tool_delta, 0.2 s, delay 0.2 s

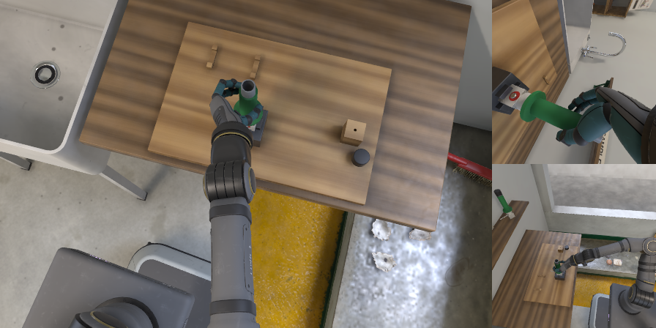R 1 761 301, 56 58 59, -72 -1 70, 39, tips 13 13 105, 21 65 106, 6 65 105. Base. Camera 961, 0 97 23, 100 0 0

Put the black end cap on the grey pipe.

R500500494500500500508t499497500i499504500m500505500
